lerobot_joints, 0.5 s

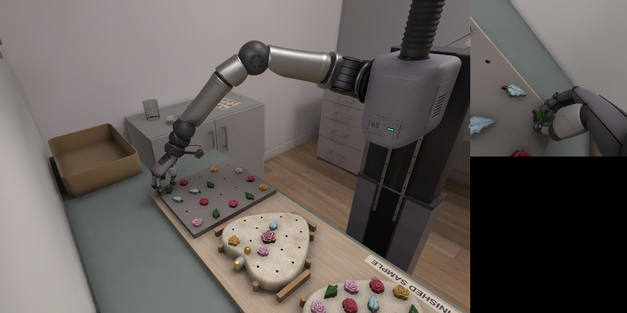R joints 113 29 -13 67 63 -22 -88, 585 -404 46, -1 0 -100, 100 2 -1, 16, tips 13 26 105, 20 54 105, 5 53 105, -8 34 55. Torso joints 836. Base. Camera 808 309 569, -49 -71 -51, -81 59 -5
{"j1.pos": 113.1, "j2.pos": 28.8, "j3.pos": -12.8, "j4.pos": 67.3, "j5.pos": 63.0, "j6.pos": -22.0, "j7.pos": -87.6, "grip.pos": 19, "thumb_x.pos": 12.6, "thumb_y.pos": 25.6, "thumb_z.pos": 104.8, "index_x.pos": 20.1, "index_y.pos": 54.2, "index_z.pos": 105.4, "middle_x.pos": 5.0, "middle_y.pos": 53.4, "middle_z.pos": 105.3, "ring_x.pos": -8.5, "ring_y.pos": 34.0, "ring_z.pos": 55.2, "t1.pos": 835.8, "forward.pos": 0.0, "left.pos": 0.0, "turn_left.pos": 0.0}

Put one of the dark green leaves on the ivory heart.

{"j1.pos": 115.5, "j2.pos": 28.8, "j3.pos": -14.4, "j4.pos": 67.4, "j5.pos": 60.5, "j6.pos": -25.8, "j7.pos": -88.0, "grip.pos": 0, "thumb_x.pos": 14.0, "thumb_y.pos": 39.0, "thumb_z.pos": 100.7, "index_x.pos": 19.2, "index_y.pos": 46.0, "index_z.pos": 103.3, "middle_x.pos": 5.0, "middle_y.pos": 48.4, "middle_z.pos": 103.2, "ring_x.pos": -8.4, "ring_y.pos": 34.0, "ring_z.pos": 50.8, "t1.pos": 835.7, "forward.pos": 0.2, "left.pos": 0.0, "turn_left.pos": 0.0}
